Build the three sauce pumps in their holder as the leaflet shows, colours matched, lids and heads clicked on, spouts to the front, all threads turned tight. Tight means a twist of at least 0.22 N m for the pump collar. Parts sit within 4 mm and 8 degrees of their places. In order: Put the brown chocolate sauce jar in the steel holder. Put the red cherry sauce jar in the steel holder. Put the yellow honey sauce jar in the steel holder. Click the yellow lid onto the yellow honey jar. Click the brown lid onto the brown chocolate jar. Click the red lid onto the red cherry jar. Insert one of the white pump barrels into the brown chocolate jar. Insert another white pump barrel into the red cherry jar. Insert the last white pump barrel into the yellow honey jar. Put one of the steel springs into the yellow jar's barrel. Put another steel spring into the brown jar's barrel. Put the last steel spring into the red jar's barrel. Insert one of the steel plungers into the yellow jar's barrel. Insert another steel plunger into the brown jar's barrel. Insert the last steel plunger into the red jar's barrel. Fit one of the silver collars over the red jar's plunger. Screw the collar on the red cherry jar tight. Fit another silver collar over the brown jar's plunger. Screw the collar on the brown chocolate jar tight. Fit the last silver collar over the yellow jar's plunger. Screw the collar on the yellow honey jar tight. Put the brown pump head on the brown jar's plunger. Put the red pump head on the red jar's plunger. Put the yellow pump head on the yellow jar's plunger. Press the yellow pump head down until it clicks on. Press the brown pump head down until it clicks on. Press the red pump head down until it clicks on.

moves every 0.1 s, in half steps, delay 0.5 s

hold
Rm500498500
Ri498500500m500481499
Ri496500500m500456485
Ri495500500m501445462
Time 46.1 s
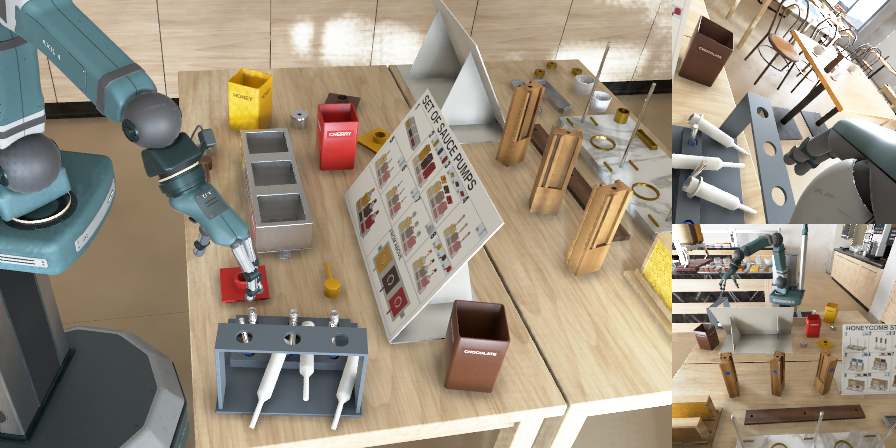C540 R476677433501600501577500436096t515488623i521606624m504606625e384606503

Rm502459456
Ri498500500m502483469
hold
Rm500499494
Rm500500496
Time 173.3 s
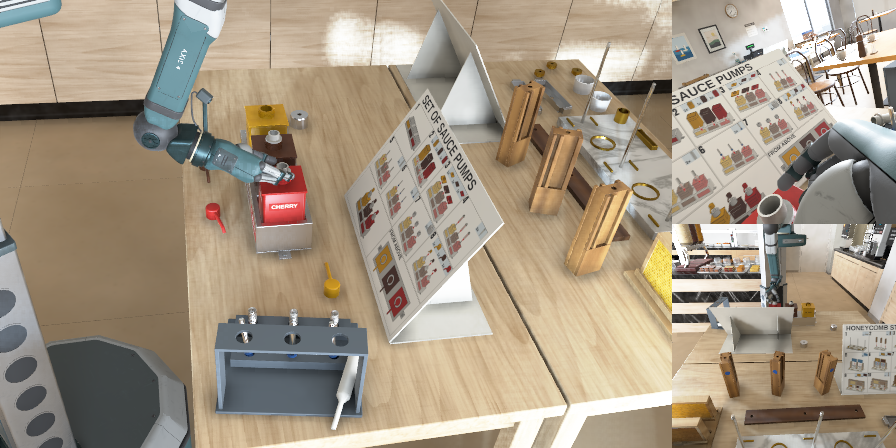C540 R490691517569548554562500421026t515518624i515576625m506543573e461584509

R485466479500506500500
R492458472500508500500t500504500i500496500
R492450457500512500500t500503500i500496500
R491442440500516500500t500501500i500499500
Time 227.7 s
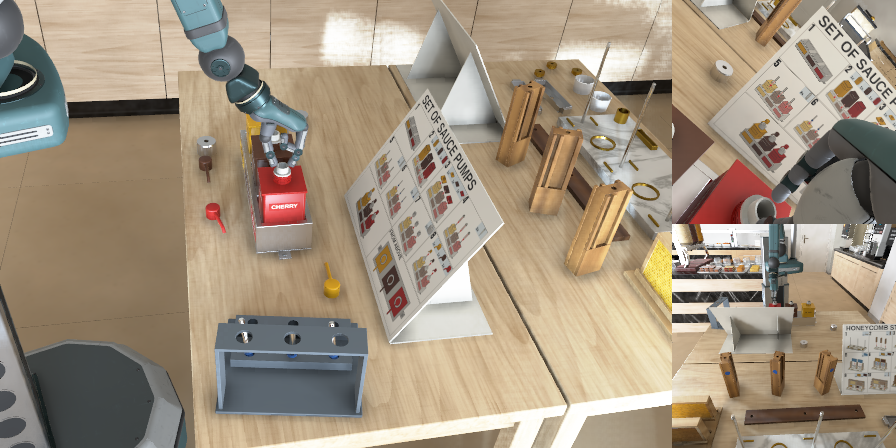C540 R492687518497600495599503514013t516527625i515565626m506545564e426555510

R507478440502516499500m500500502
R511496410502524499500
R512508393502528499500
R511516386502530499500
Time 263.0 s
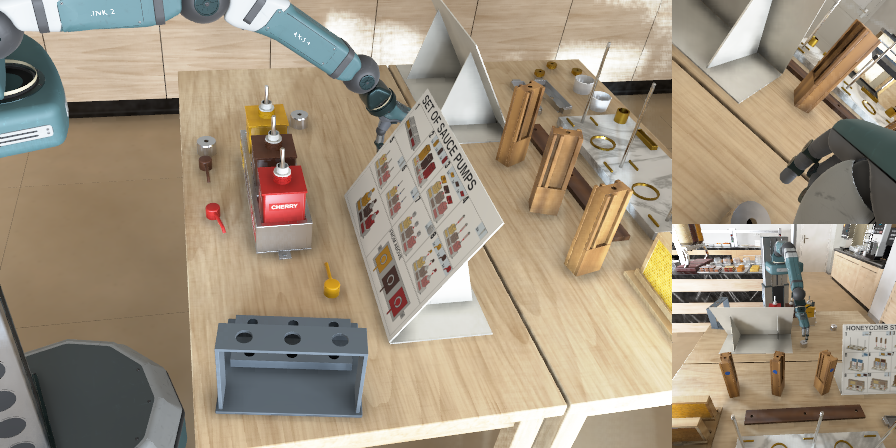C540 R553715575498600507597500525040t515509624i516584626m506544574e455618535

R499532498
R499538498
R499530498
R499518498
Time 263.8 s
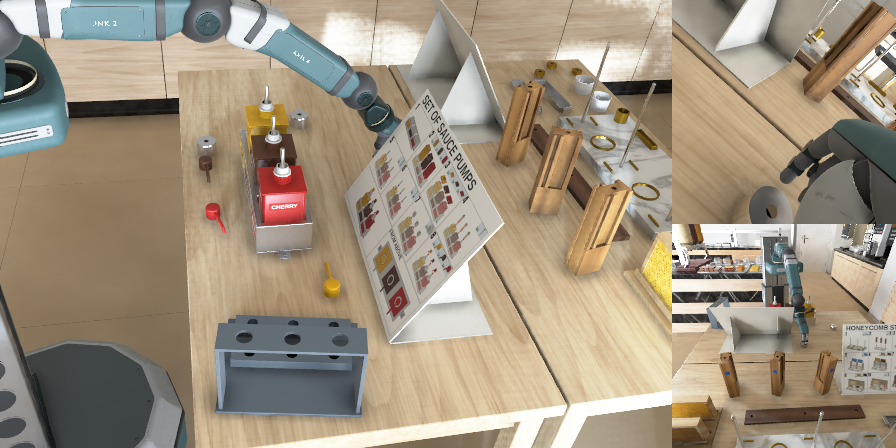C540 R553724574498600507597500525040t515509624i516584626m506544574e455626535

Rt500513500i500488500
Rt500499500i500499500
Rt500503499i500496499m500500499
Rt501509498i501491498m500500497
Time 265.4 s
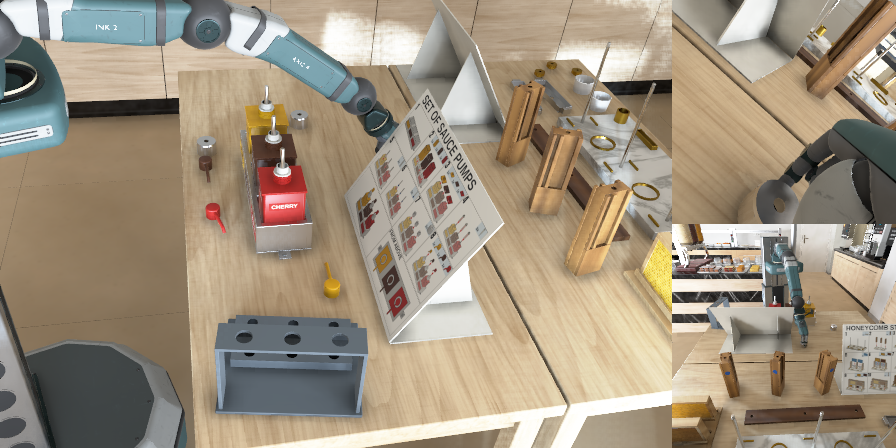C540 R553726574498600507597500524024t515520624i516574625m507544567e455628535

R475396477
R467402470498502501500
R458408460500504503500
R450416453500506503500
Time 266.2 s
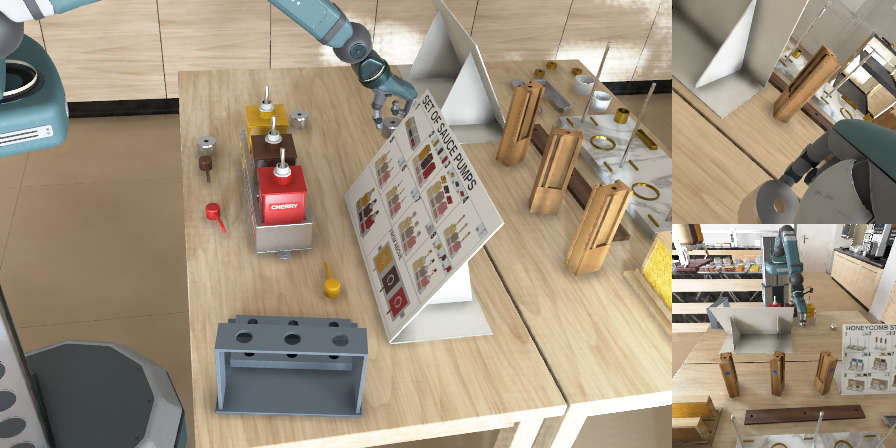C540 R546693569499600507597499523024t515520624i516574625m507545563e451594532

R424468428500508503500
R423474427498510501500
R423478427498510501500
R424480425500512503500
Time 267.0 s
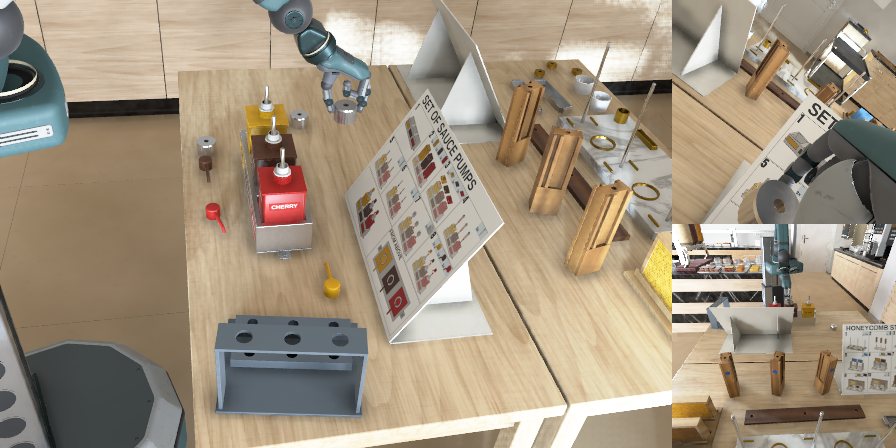C540 R518672543500600507599499512024t515520624i516574625m507545563e430559519

R444508443500512503500
R462516461500508503500
R482514479
hold
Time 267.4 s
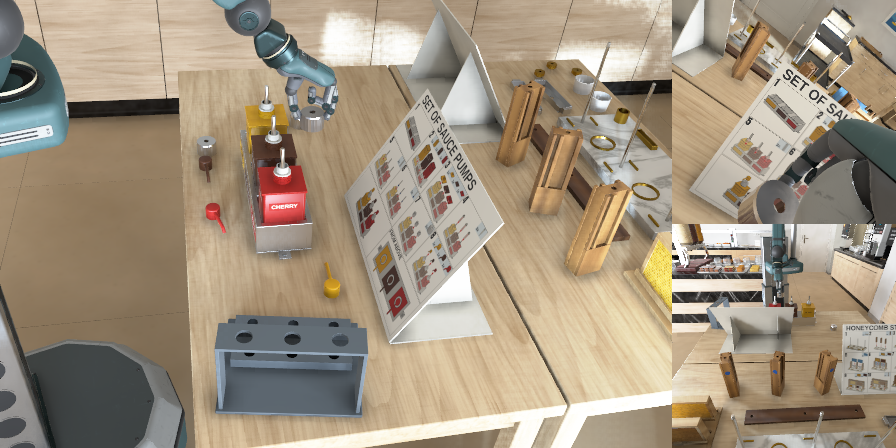C540 R502668529501600507600499504024t515520624i516574625m507545563e419550513

hold
R500500497500500500500
hold
R500504500
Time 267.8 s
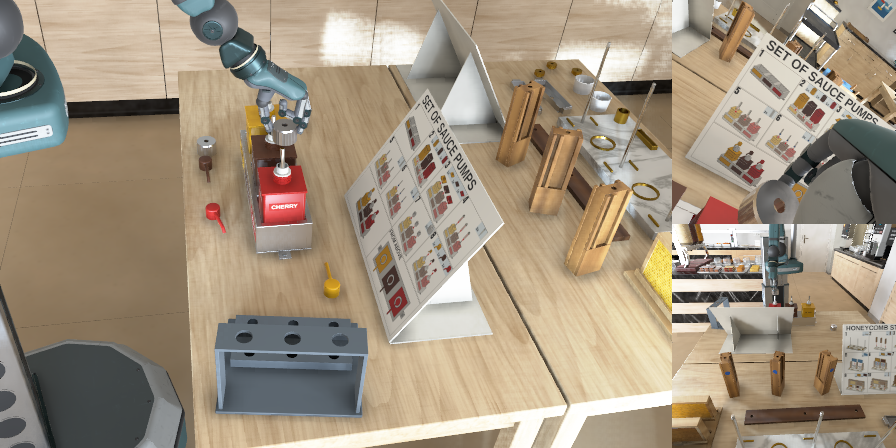C540 R491670519500600507600500497024t515520624i516574625m507545563e412546509

R501518502
R500534503
R500544503
R500546500
R500538500502502499500
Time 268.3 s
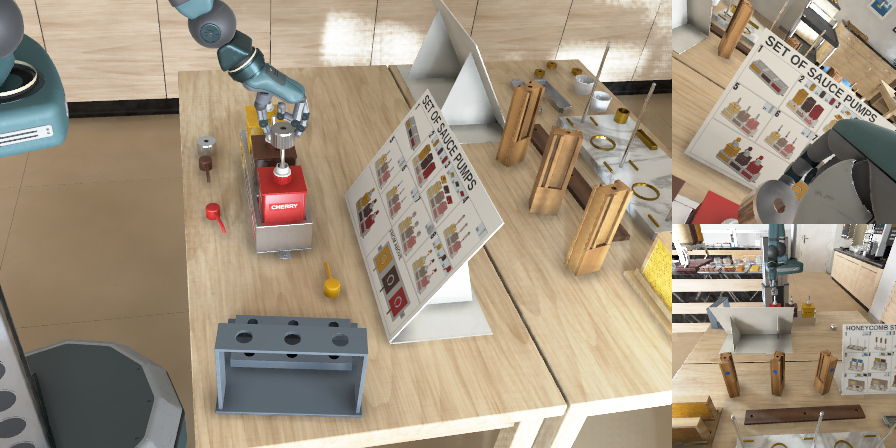C540 R491670518500600507600500497024t515520624i516574625m507545563e412546509

R500530500
R500528500500500500500
R500528500
R499528498
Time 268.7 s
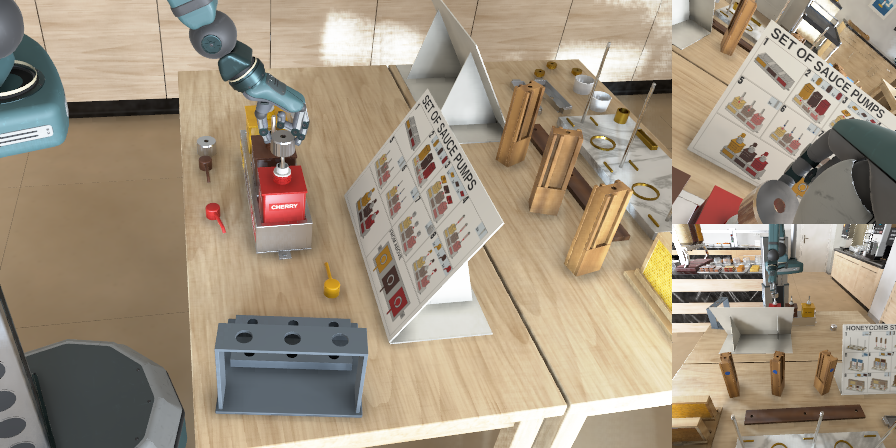C540 R491676519500600507600500497024t515520624i516574625m507545563e417548509

R500524500
R500516500
R500506500
hold
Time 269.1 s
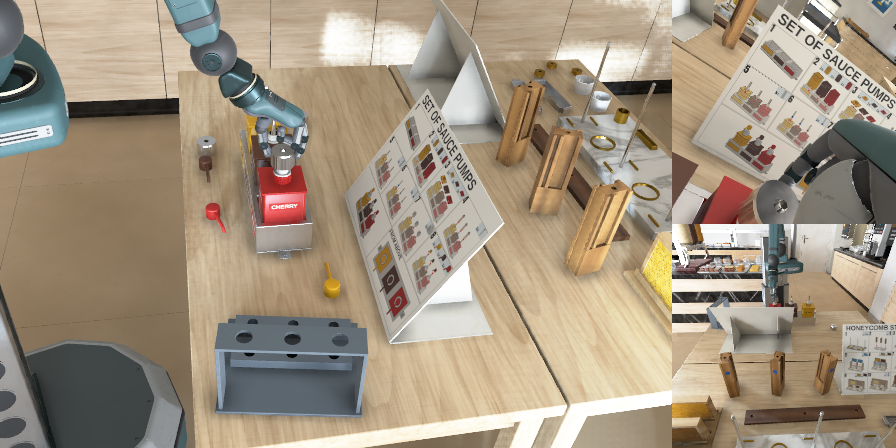C540 R491683519500600508600500496024t515520624i516574625m507545563e423552510

hold
Rt500504499i500496499m500500501
Rt500496500i500504500m500500502
Rt498496500i502504500m500500503
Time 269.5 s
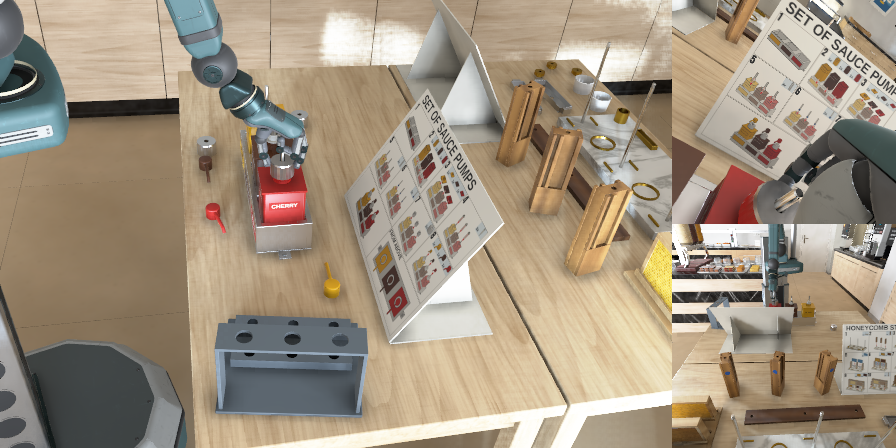C540 R491688519500600508600500496024t515520624i515574625m507545563e427555510

Rt491498500i509502500
Rt484503500i516497500m500500502
Rt481508500i518492500m500500502
Rt487509500i512491500
Rt496510500i503491500m500500502
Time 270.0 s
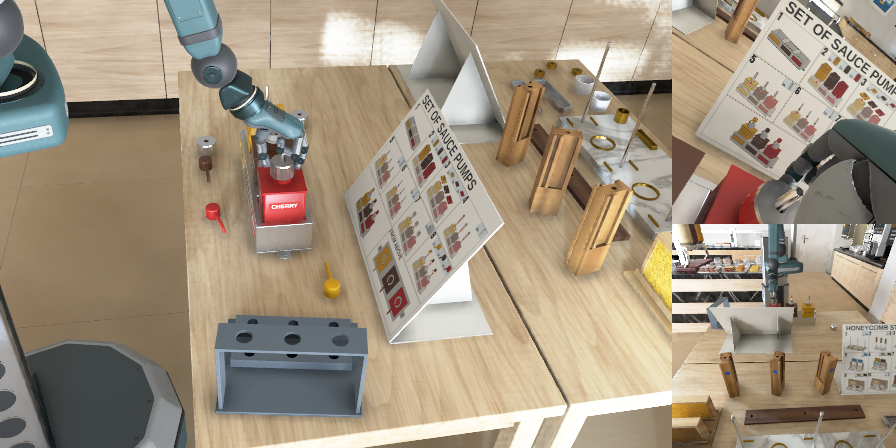C540 R491688519500600507600500496027t514518624i515576625m507545564e427555510

Rt505511500i497490499
Rt507511500i494490498
Rt509507500i495493498
Rt509505500i494494498
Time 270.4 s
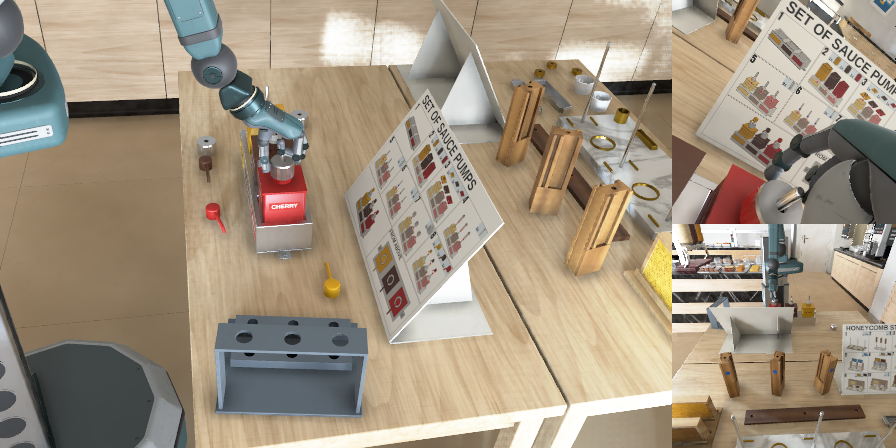C540 R491689519500600507600500496023t496521625i534572626m507545567e427555510

Rt510504500i493495498
Rt511504499i491496498m500500501
Rt513505499i490496498
Rt514506499i490495499
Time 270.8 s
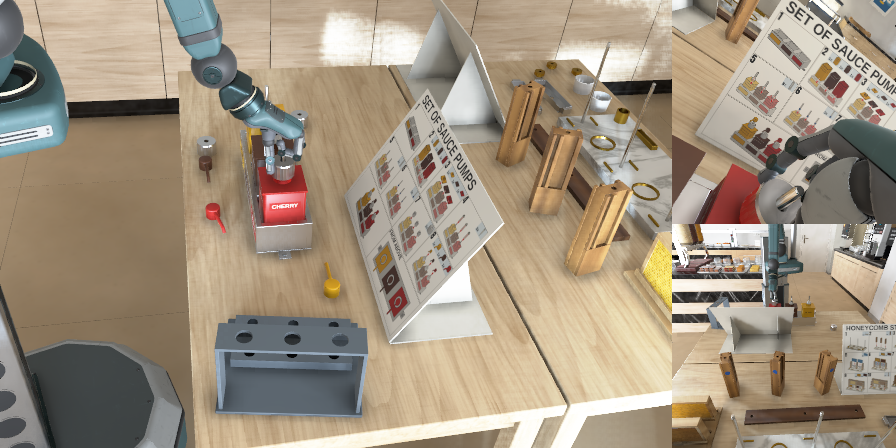C540 R491689519500600508600500496012t495528624i534566625m506545568e427555510

Rt514508499i491494499
Rt513509498i492492498
Rt510510498i494491498
Rt505500500i496501500
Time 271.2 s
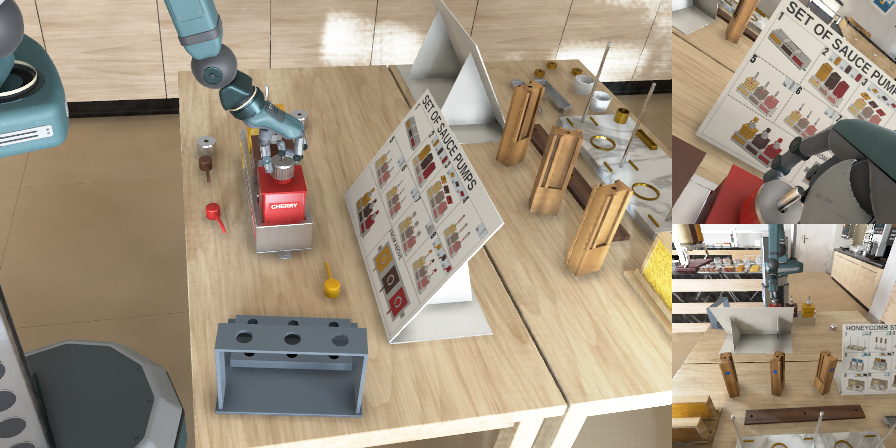C540 R491689519500600508600500496019t500523624i528570625m506545569e427556510

Rt503497499i498504500
Rt501496499i500504500
Rt495497500i506502500
Rt485501500i514499500
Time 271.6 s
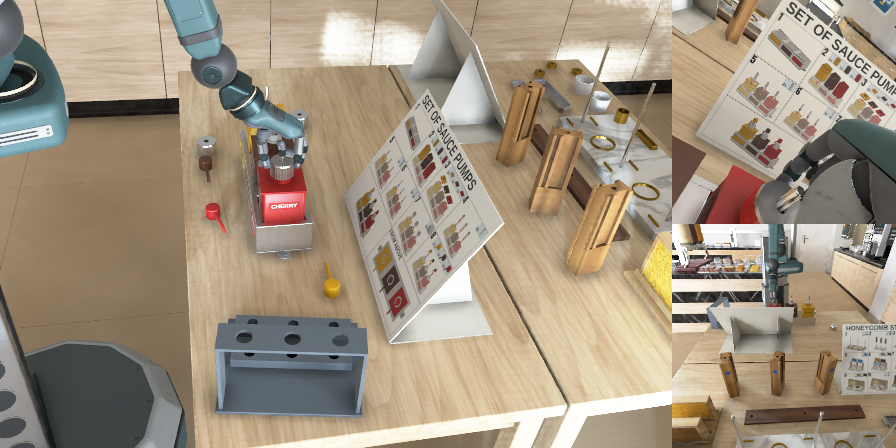C540 R491689519501600508600500496025t513520625i516574625m506545569e427555510

Rt479506500i519494500
Rt481509500i517491500
Rt491510500i508491500
Rt501511500i499490499
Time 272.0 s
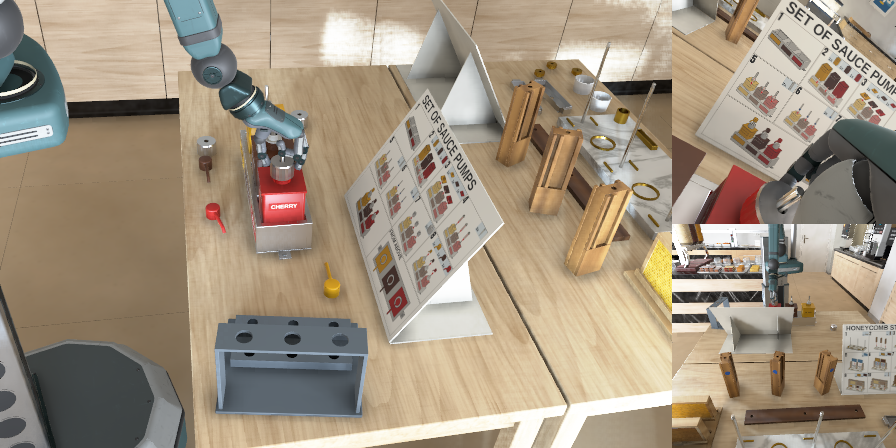C540 R491689519500600508600500496030t516517624i514578625m507545569e427555510

Rt507512500i494489498
Rt509508501
Rt509506501i495494499
Rt510505500i494495498
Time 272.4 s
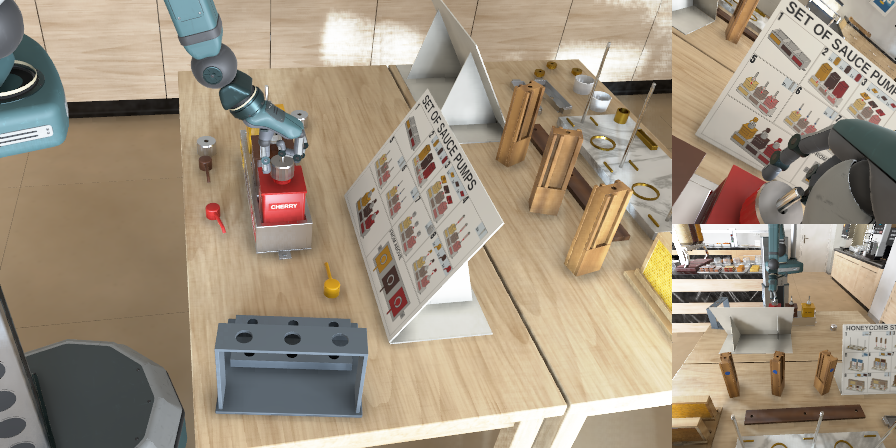C540 R491689519500600507600500496021t494522624i535571626m507545569e427555510

Rt511504499i492495498
Rt512504499i491495498
Rt513505498i490495498
Rt514507498i490495498
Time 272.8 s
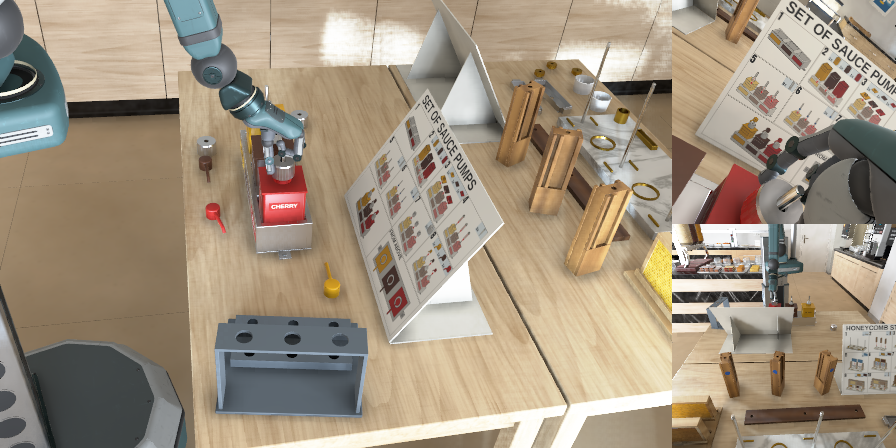C540 R491689519500600508600500496012t495528624i534566625m507545569e427555510

Rt513508498i491493498
Rt511510498i493492499
Rt506500500i495501500
Rt504498500i498503500
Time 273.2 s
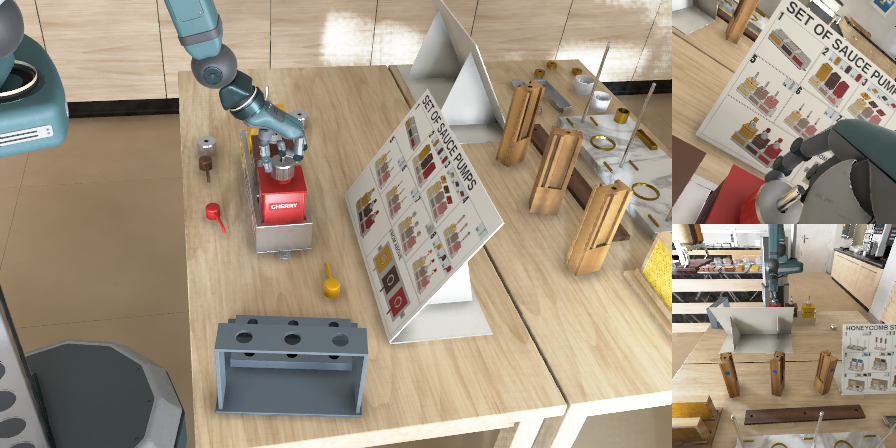C540 R491689519500600508600500496020t502522624i527570625m507545569e427556510

Rt502496500i499505500
Rt498497500i503503500
Rt489499500i511501500
R500502500t481504500i518495500
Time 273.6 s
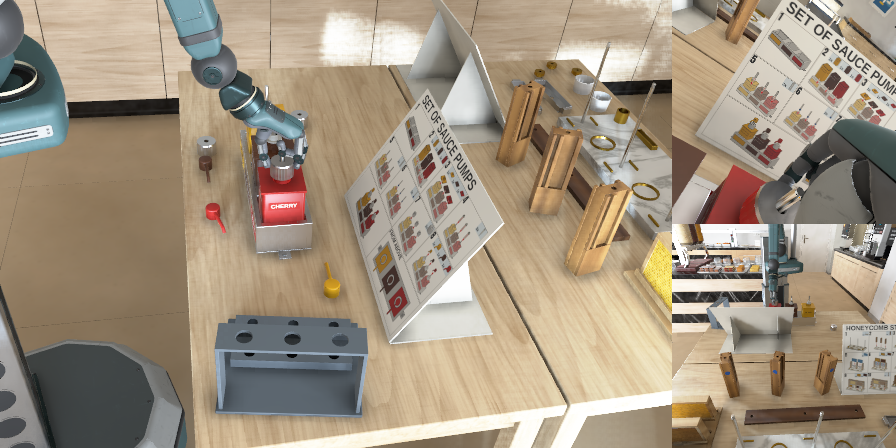C540 R491689519501600508600500496024t514520624i515574625m507545569e427556510

Rt479509500i519492500
Rt487510500i512491500
Rt498511500i503491500
Rt506511500i496490499
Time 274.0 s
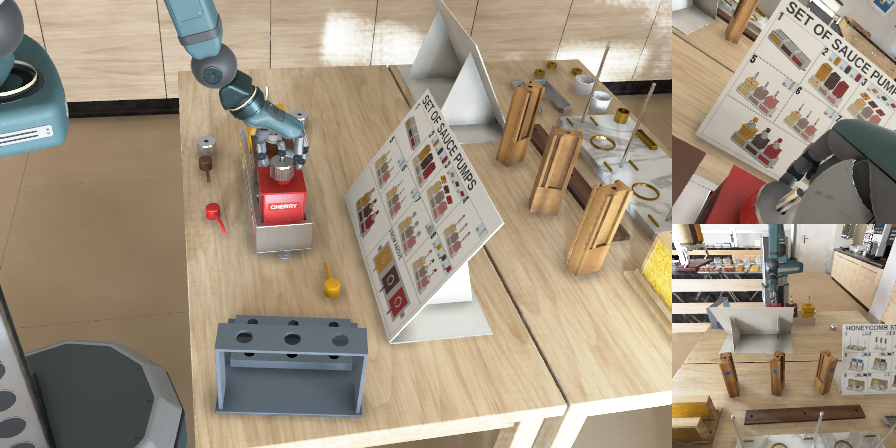C540 R491689519500600507600500496030t515516624i516578625m507545569e427555510

Rt508511500i494490498
Rt508507500i494493498
Rt509505500i494494498
Rt511504500i493496498
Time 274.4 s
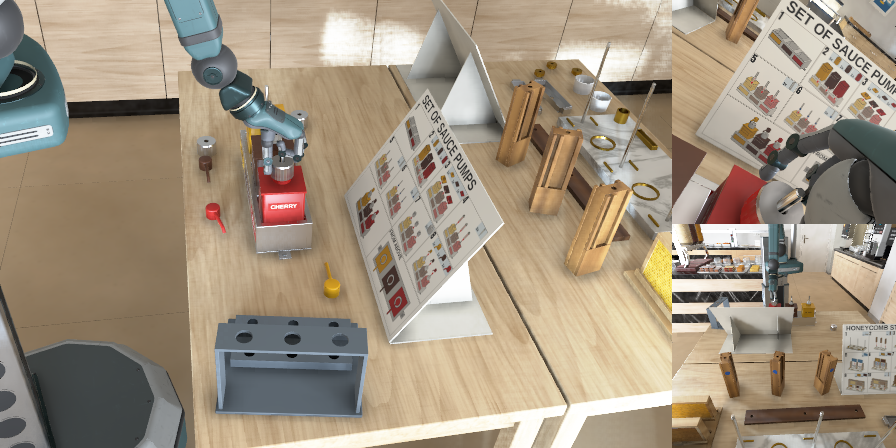C540 R491689519500600508600500496018t493524624i536570626m507545569e428556510

Rt512505499i492496498
Rt513505499i490496499
Rt514507498i490495498
Rt513508498i490494498
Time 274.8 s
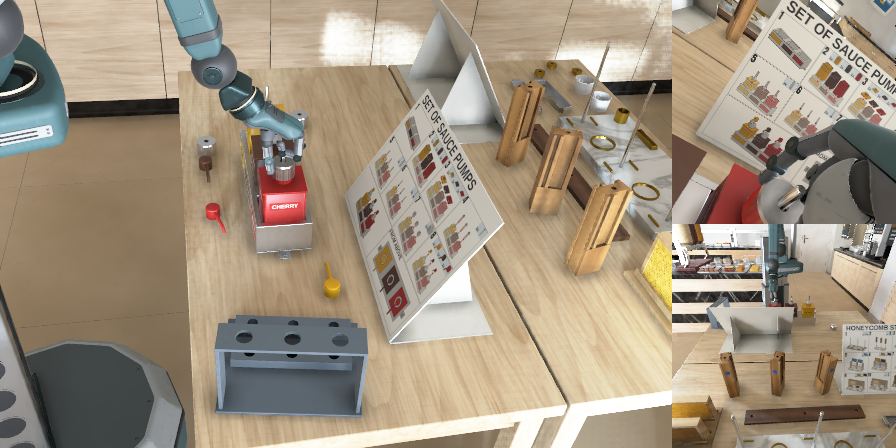C540 R491689519500600508600500496013t496527624i533566625m507545569e428556510

Rt512509498i492492498
hold
Rt503499500i496502500
Rt501496500i498505500
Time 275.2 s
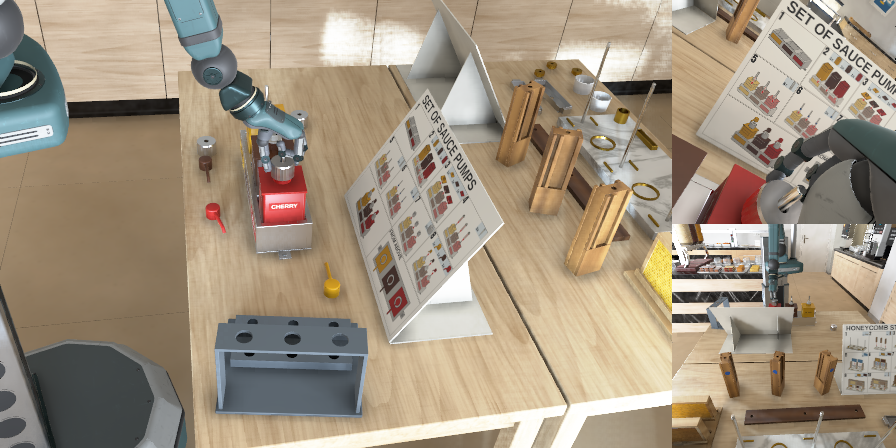C540 R491689519500600508600500496023t507521625i523572626m507545569e428556510

Rt499496500i500505500
Rt492498500i507502500
Rt484502500i516498500
Rt479507500i520493500
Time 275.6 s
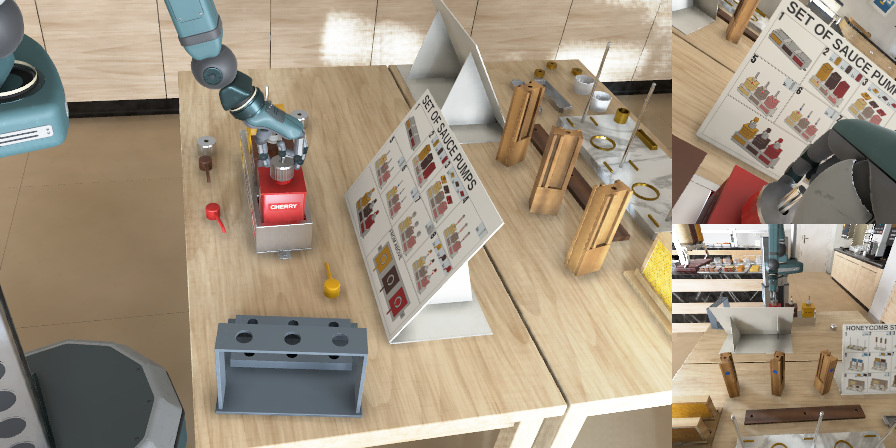C540 R491689519500600508600500496024t517520624i515574625m507545569e428556510

Rt483510499i515491500
Rt493510500i506490500
Rt503511500i498490499
Rt507511500i494489498
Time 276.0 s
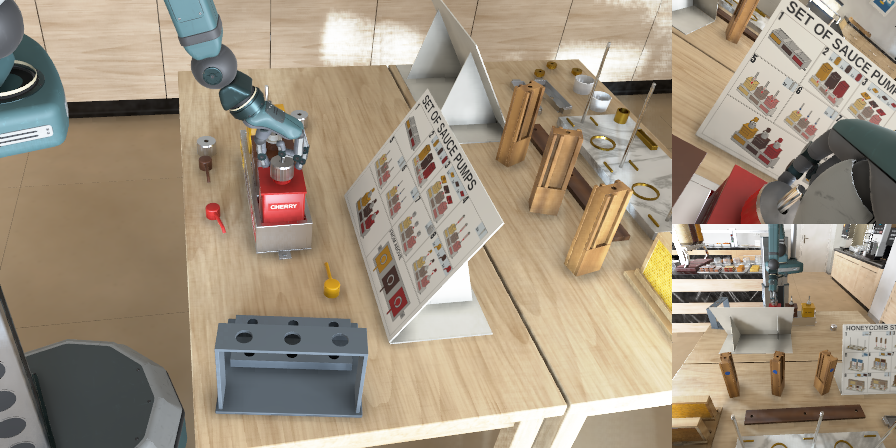C540 R491689519500600508600500496030t512516625i518578625m507545569e428556510

Rt509508501i495493499
Rt509506501i495494499
Rt510504500i493495498
Rt512505499i492496498
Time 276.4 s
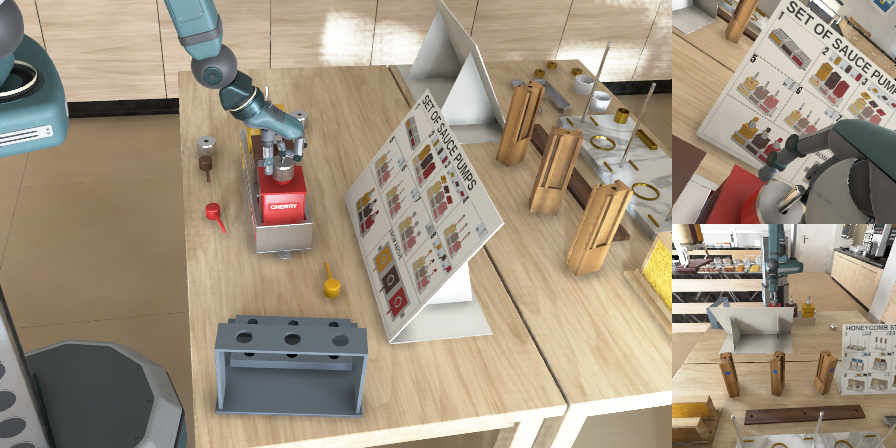C540 R491689519500600508600500496016t493525624i536568625m507545569e428556510

Rt514505499i491496498
Rt514506498i490496498
Rt514507498i490494498
Rt513509498i491493498
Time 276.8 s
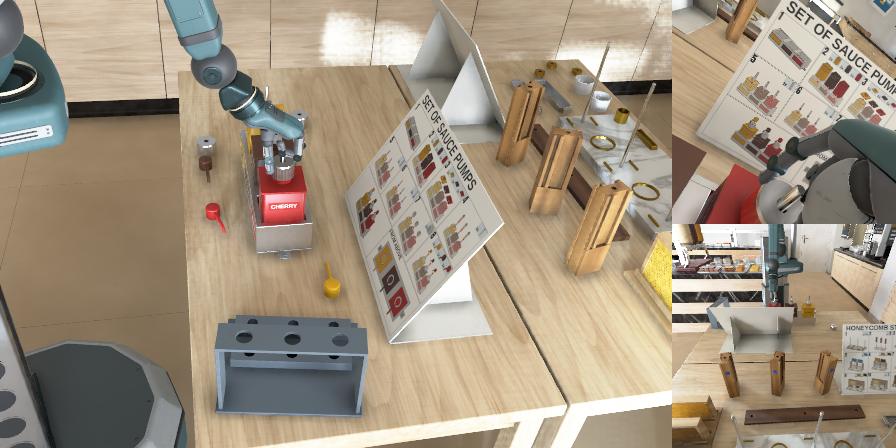C540 R491689519500600508600500496014t496527625i533566626m507545569e428556510

Rt511510498i494492499
Rt506500500i496501501
Rt503497500i498503501
Rt501496500i499504500
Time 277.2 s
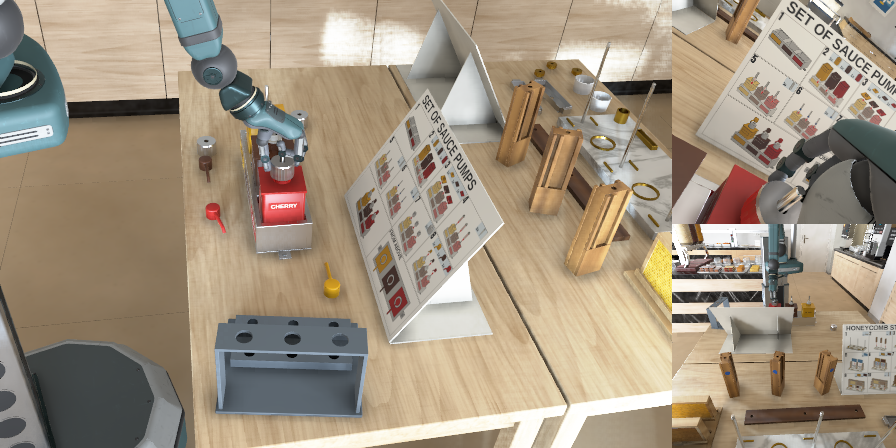C540 R491689519500600508600500496023t506521624i523572625m507545569e428556510

Rt496497500i504503500
Rt487500500i512500500
Rt480505500i519495500
Rt481509499i519491499
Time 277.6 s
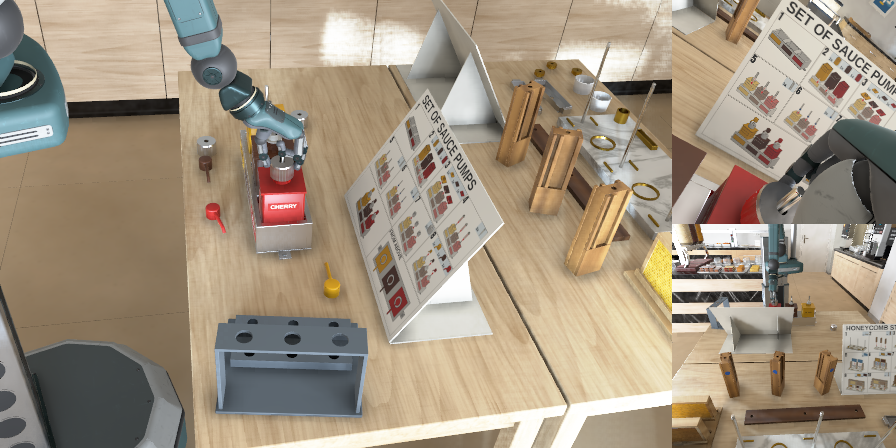C540 R491689519501600508600500496026t516519624i514575626m507545569e428556510

Rt489510499i510491499
Rt499511500i501490499
Rt506511501i495490499
Rt508511500i494490498
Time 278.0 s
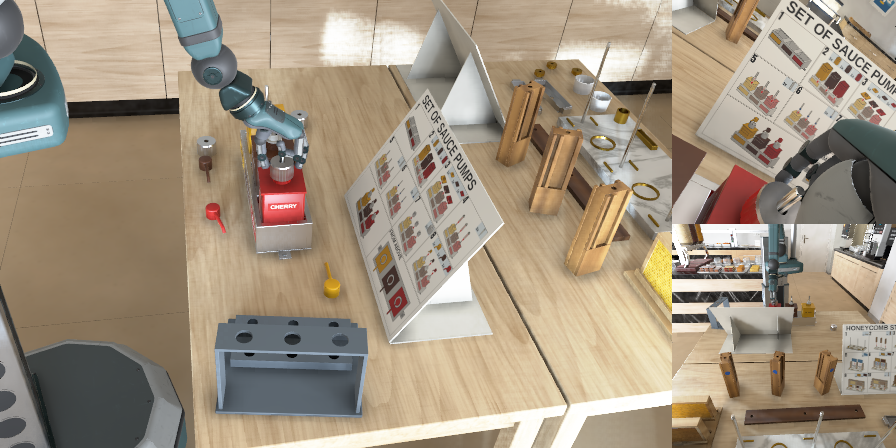C540 R491689519500600508600500496030t508516625i522578626m507545569e428556510

Rt509506501i495494499
Rt510505500i494495499
Rt512504500i493496499
Rt513505499i492496498
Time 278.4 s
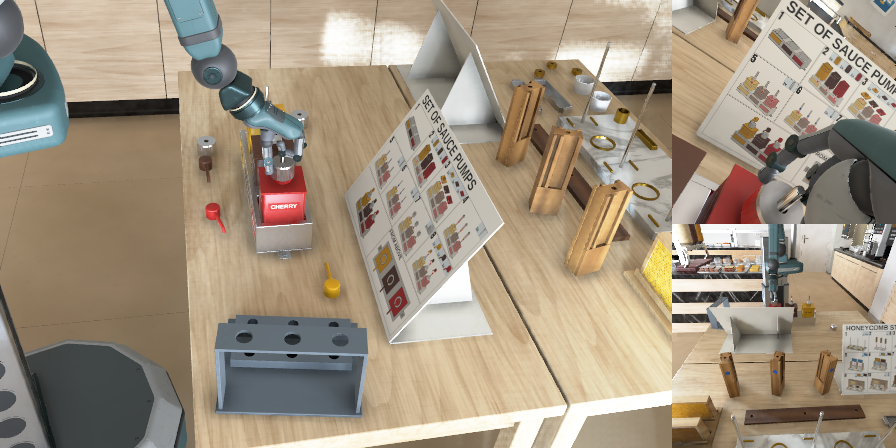C540 R491689519500600507600500496014t494527624i535566625m507545569e428556510

Rt513506499i490496498
Rt514507498i490495498
Rt513508498i490494498
Rt512510498i493493498
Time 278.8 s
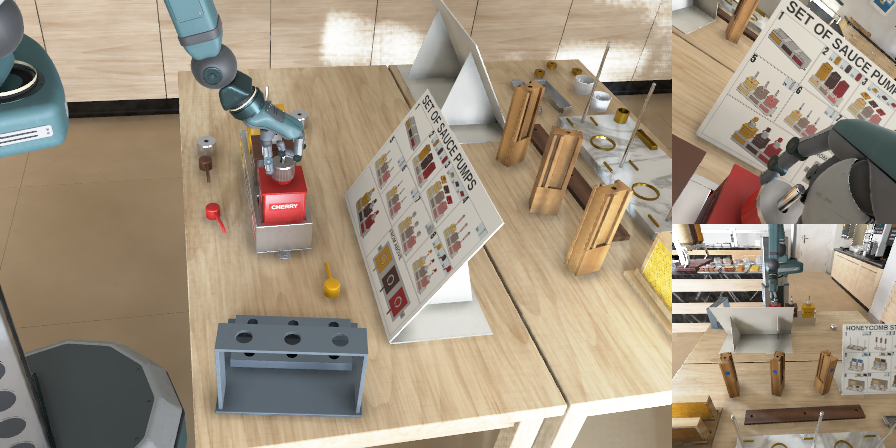C540 R491689519500600507600500496015t497525625i532566626m507545569e428556510

Ri496492499
Rt504499499i497503500
Rt502496499i498505500
Rt499496500i501504500
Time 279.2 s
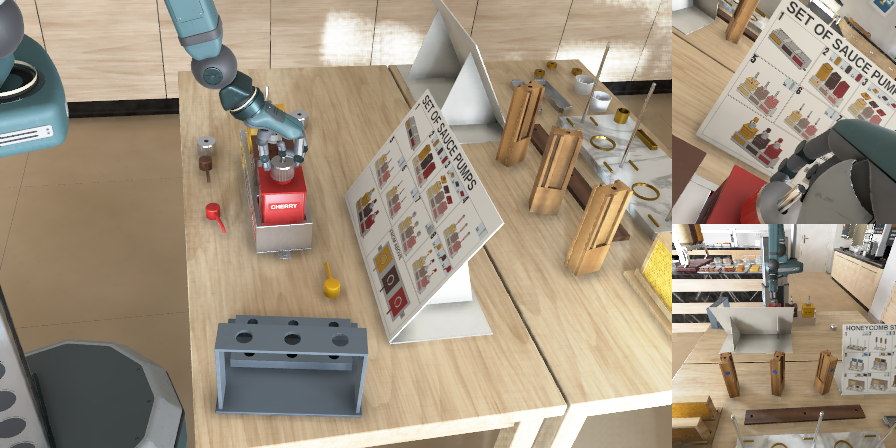C540 R491689519501600508600500496023t508520625i521572625m507545569e428556510

R502502499t491498500i509502500
Rt482503500i517497500
Rt479508500i520492500
Rt485510500i514491500
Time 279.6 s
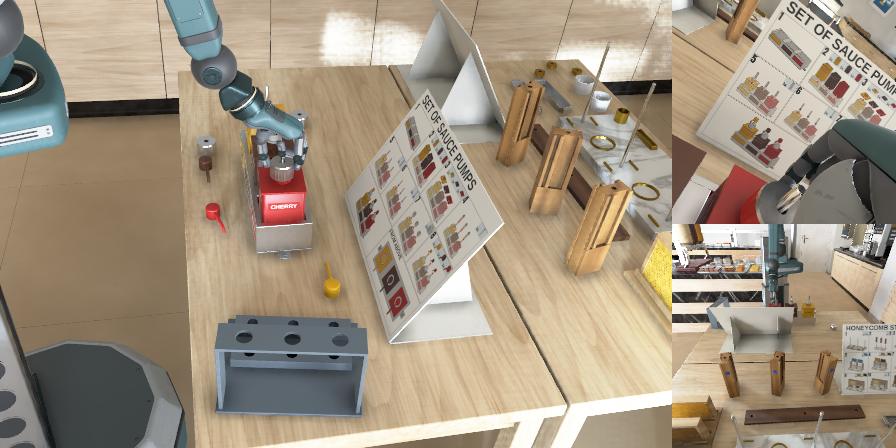C540 R491689519501600508600500496026t516519624i514575625m507545569e428556510

Rt496510500i505490500
Rt504511500i496490499
Rt508511500i494489498
Rt509507500i495493498
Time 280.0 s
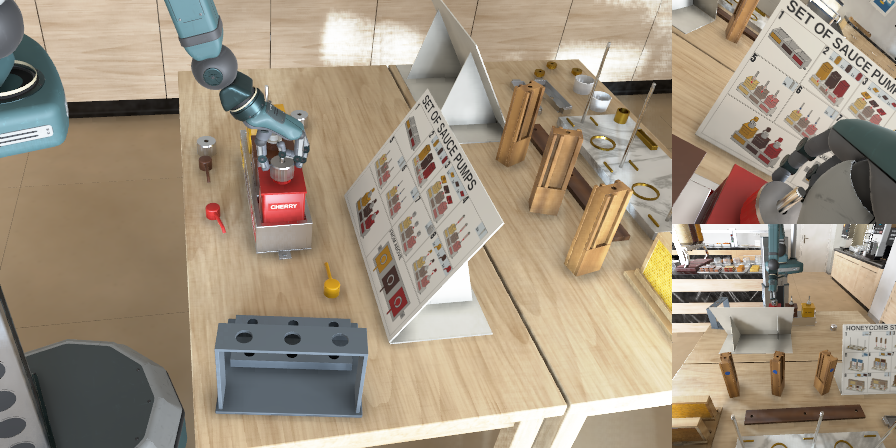C540 R491689519500600507600500496028t503517624i527576625m507545569e428556510

Rt509505500i494494498
Rt510505500i493496498
R500498500t512505500i492496499
Rt513505499i490496498
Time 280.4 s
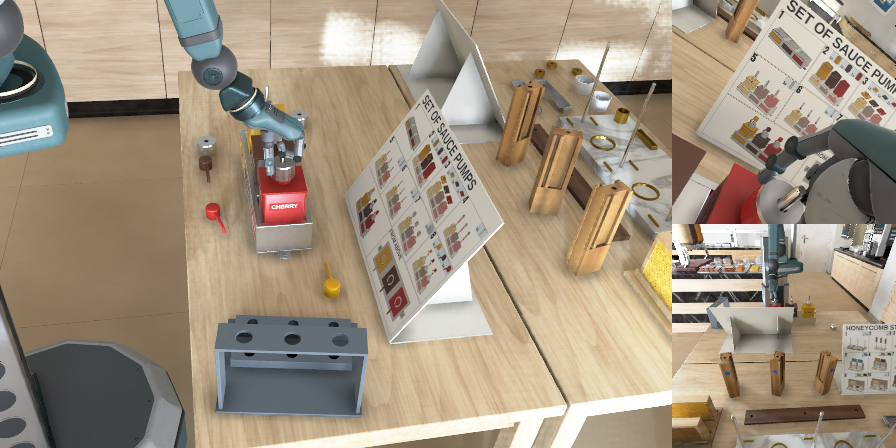C540 R491689519500600507600500496013t494527624i534566625m507545569e428556510

Rt514506498i490495498
Rt514508498i490494498
Rt513509498i492493498
Ri494492499
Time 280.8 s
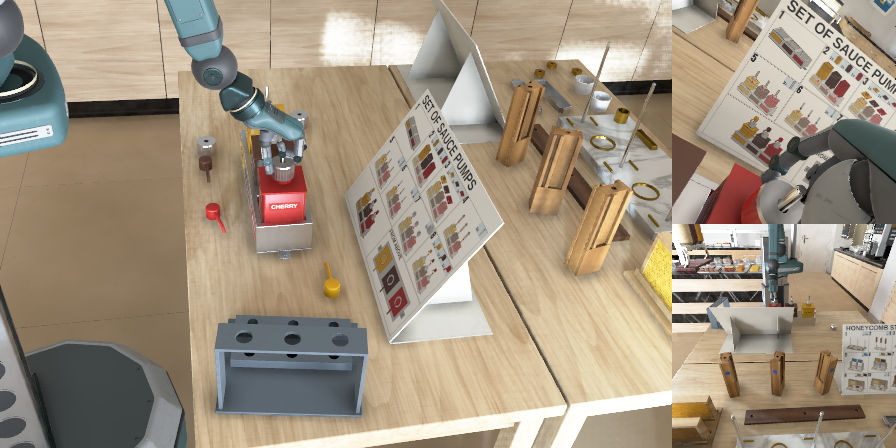C540 R491689519500600507600500496017t498525624i531568625m507545569e428556510

Rt504500500i496502500
Rt502497500i498504500
Rt500496500i499505500
Rt494497500i505503500
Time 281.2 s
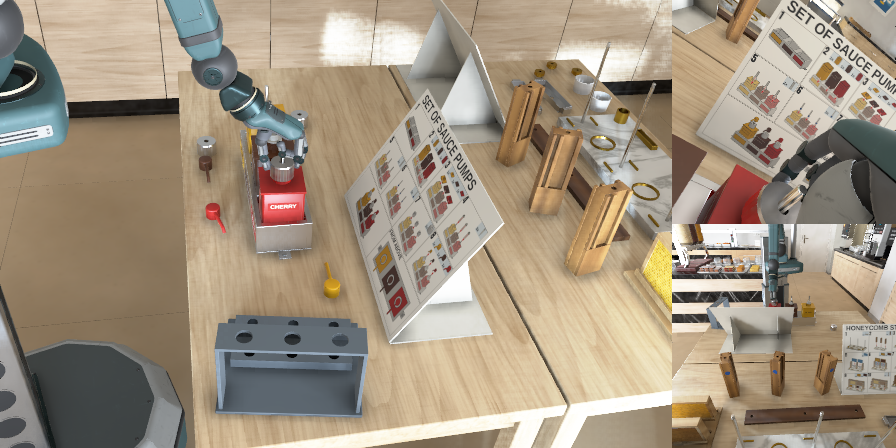C540 R491689519500600508600500496024t511520624i519573625m507545569e428556510

Rt485501500i514499500
R500502500t479506500i520493500
Rt482509499i518491500
Rt491510500i508491500
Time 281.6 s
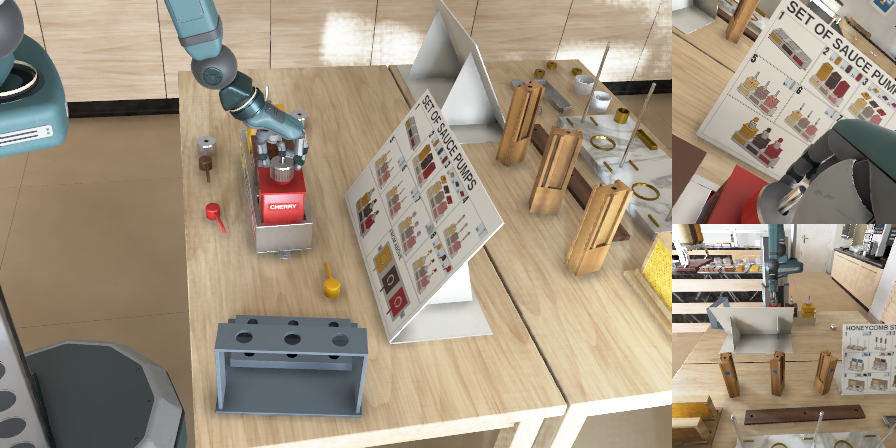C540 R491689519500600508600500496029t517517624i514577625m507545569e428556510

Rt501511500i499490499
Rt507512500i494489498
Rt509508501
Rt509506501i495494499
